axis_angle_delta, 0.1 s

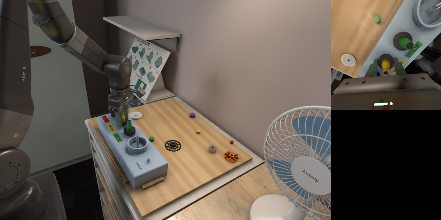R 448 188 980, 0 0 -100, -77 -64 0, 43. Base. Camera 200 -486 1464, 48 71 -52, 85 -53 5

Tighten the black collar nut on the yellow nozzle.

position: 0.0 0.0 -0.1; rotation: -0.02 0.01 -1.00 1.0; gripper: 5.4
base: 0.0 0.0 0.0
